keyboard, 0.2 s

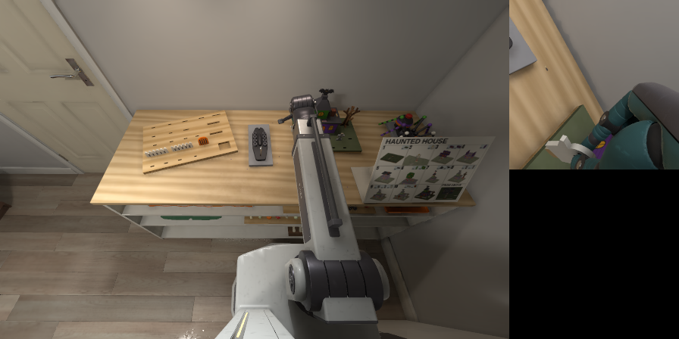R 201 642 672, 33 94 4, -16 1 99, 0, tips 21 37 123, 21 54 120, 5 29 74, -8 26 70, -18 29 63. Base. Head 0 57. Camera 799, 0 84 54, 100 0 0

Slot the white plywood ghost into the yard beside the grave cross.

> d47 r2 w5 e1
